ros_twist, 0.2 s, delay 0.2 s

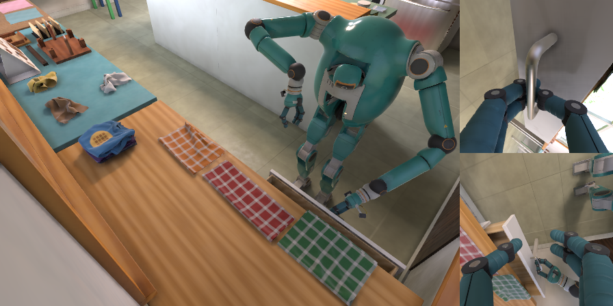R 396 -65 925, 14 18 -97, -97 24 -9, 40, tips 0 -29 146, 12 28 147, -12 28 147. L 519 279 690, 80 -39 -45, 49 0 87, 0, tips 0 -3 140, 12 -2 144, -12 -4 145. Base. Camera 1246 413 1761, -46 -48 -74, -72 70 0

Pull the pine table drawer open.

right_twist: {linear: {x: 0.000, y: 0.000, z: 0.000}, angular: {x: 0.00, y: 0.00, z: 0.00}}
right_gripper: {position: 0.040}
right_thumb: {thumb_x: 0.000, thumb_y: 0.000, thumb_z: 0.000}
right_index: {index_x: 0.000, index_y: 0.000, index_z: 0.000}
right_middle: {middle_x: 0.000, middle_y: 0.000, middle_z: 0.000}
left_twist: {linear: {x: -0.029, y: -0.001, z: -0.001}, angular: {x: 0.00, y: 0.00, z: 0.00}}
left_gripper: {position: 0.000}
left_thumb: {thumb_x: 0.000, thumb_y: 0.000, thumb_z: 0.000}
left_index: {index_x: 0.000, index_y: 0.000, index_z: 0.000}
left_middle: {middle_x: 0.000, middle_y: 0.000, middle_z: 0.000}
cmd_vel: {linear: {x: 0.000, y: 0.000}, angular: {z: 0.00}}
